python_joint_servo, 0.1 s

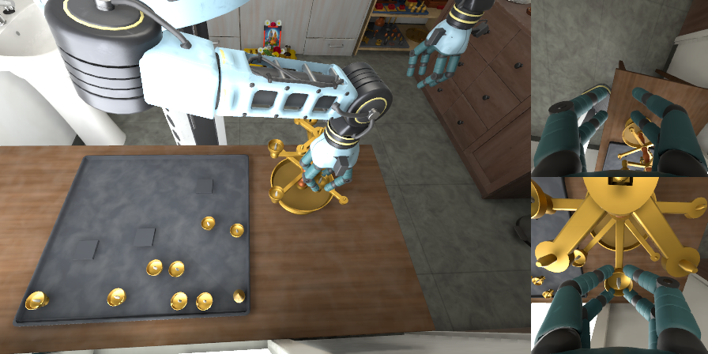R joints 85 13 -102 73 87 -77 12, 518 -30 237, 2 -3 -100, 64 76 -1, 11, tips 19 -14 130, 19 12 130, -19 12 131, -19 -14 131. L joints 99 65 -109 89 -86 79 -5, 502 380 299, 0 0 -100, 88 -47 0, 32, tips 19 24 131, 19 -24 131, -19 -24 131, -19 24 131. Torso joints 852. Base. Camera 622 -321 686, -36 39 -85, 68 74 5
right.servo_j([1.481, 0.223, -1.772, 1.275, 1.515, -1.347, 0.201])
right.gripper.move(0.011)
right.move_thumb(0.019, -0.014, 0.130)
right.move_index(0.019, 0.012, 0.130)
right.move_middle(-0.019, 0.012, 0.131)
right.move_ring(-0.019, -0.014, 0.131)
left.servo_j([1.730, 1.126, -1.898, 1.551, -1.497, 1.384, -0.080])
left.gripper.move(0.032)
left.move_thumb(0.019, 0.024, 0.131)
left.move_index(0.019, -0.024, 0.131)
left.move_middle(-0.019, -0.024, 0.131)
left.move_ring(-0.019, 0.024, 0.131)
torso.move(0.852)
base.move(0.000, 0.000, 0.000)

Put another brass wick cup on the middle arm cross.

right.servo_j([1.481, 0.225, -1.771, 1.276, 1.515, -1.348, 0.200])
right.gripper.move(0.000)
right.move_thumb(0.019, -0.009, 0.128)
right.move_index(0.019, 0.003, 0.127)
right.move_middle(-0.019, 0.003, 0.127)
right.move_ring(-0.019, -0.004, 0.127)
left.move_index(0.019, -0.025, 0.131)
left.move_ring(-0.019, 0.025, 0.131)
